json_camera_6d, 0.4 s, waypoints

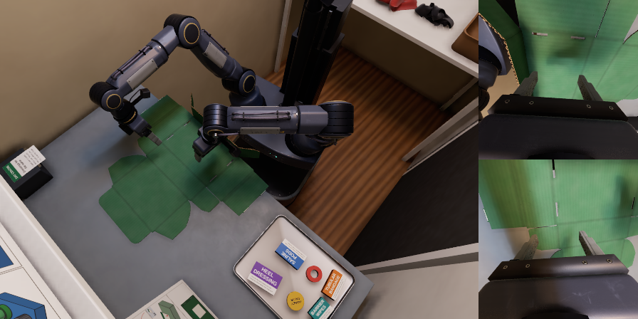R -308 -85 1000, 28 41 87, 70 53 -48, 83. L -103 -32 965, -19 32 93, -69 63 -36, 81. Base. Camera 947, 0 -41 -91
{"right": {"position": [-0.308, -0.085, 1.000], "rotation": [0.655, -0.744, 0.135, 0.700, 0.530, -0.478], "gripper": 0.083}, "left": {"position": [-0.103, -0.032, 0.965], "rotation": [0.697, 0.709, -0.103, -0.692, 0.628, -0.357], "gripper": 0.081}, "base": [0.000, 0.000, 0.000]}

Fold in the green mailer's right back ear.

{"right": {"position": [-0.356, -0.095, 1.024], "rotation": [0.646, -0.746, 0.165, 0.663, 0.440, -0.606], "gripper": 0.080}, "left": {"position": [-0.104, -0.005, 1.018], "rotation": [0.692, 0.719, -0.062, -0.700, 0.648, -0.300], "gripper": 0.106}, "base": [0.000, 0.000, 0.000]}
